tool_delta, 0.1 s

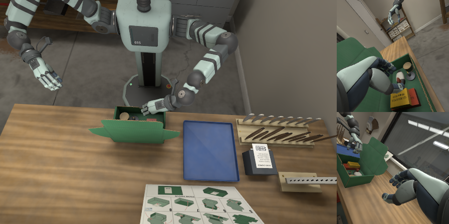R -414 637 409, 46 86 -22, 36 -41 -84, 33, tips 13 19 104, 17 64 105, 4 65 105, -10 67 102. L -29 709 335, -25 95 19, 93 19 31, 39, tips 12 -14 104, 17 -65 106, 3 -65 105, -11 -66 102. Base. Camera 1687, 7 91 41, 100 -7 0

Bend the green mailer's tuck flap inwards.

R510532507498516511507t500494500i500502500m500501500r500500500 L498523473514515481501t500500500i500499500m500500500r500500500
